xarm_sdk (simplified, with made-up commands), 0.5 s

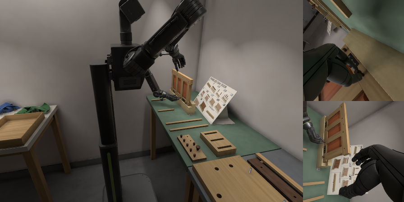R 394 44 424, 28 -11 -95, 60 79 9, 63, tips 13 2 104, 18 77 105, 3 77 105, -11 77 102, -23 78 90. L 530 324 87, 100 -4 1, 4 98 18, 2, tips 14 -29 104, 13 -49 105, 6 -38 53, -9 -36 47, -18 -35 43. Base. Camera -36 -939 640, 22 89 -39, 97 -24 0
right.set_servo_cartesian([394.5, 44.3, 424.4, 174.6, 16.9, 141.1])
right.set_gripper_position(659)
right.move_thumb(12.6, 1.8, 104.2)
right.move_index(18.2, 77.0, 105.1)
right.move_middle(3.3, 76.9, 105.2)
right.move_ring(-10.9, 76.9, 102.3)
right.move_little(-23.4, 78.1, 90.5)
left.set_servo_cartesian([530.5, 323.8, 86.9, 86.6, 79.8, 84.4])
left.set_gripper_position(23)
left.move_thumb(13.5, -28.6, 104.3)
left.move_index(13.2, -49.2, 105.2)
left.move_middle(5.7, -37.6, 52.6)
left.move_ring(-8.9, -35.9, 47.2)
left.move_little(-18.4, -34.9, 42.8)
base.move(0.0, 0.0, 0.0)

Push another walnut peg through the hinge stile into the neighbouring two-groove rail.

right.set_servo_cartesian([394.4, 44.3, 424.4, 174.6, 16.9, 141.1])
right.set_gripper_position(666)
right.move_thumb(12.7, 1.5, 104.3)
right.move_middle(3.4, 76.6, 105.1)
right.move_ring(-10.9, 77.1, 102.3)
left.set_servo_cartesian([542.4, 323.6, 87.6, 87.2, 79.9, 85.8])
left.set_gripper_position(5)
left.move_thumb(14.1, -39.1, 101.1)
left.move_index(14.9, -37.6, 101.1)
left.move_middle(5.6, -37.7, 52.7)
left.move_ring(-9.1, -36.2, 47.1)
left.move_little(-18.0, -34.9, 42.7)
base.move(0.0, 0.1, 0.0)
